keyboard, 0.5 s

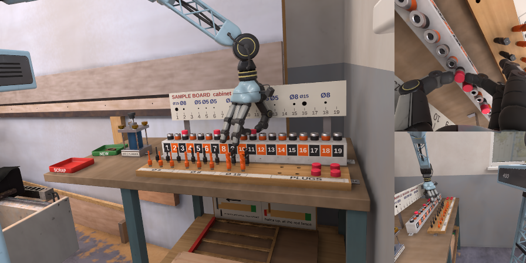R 166 216 933, 3 100 1, -87 3 -49, 20, tips 0 -24 158, 30 95 176, 0 19 159, -30 101 174. Base. Camera 311, -2 20 98, 99 10 0

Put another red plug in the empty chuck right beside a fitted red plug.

> d1 r11 s1 z21 thumb 0 -10 0 index 0 18 -9 middle 0 12 1 ring 0 17 -12
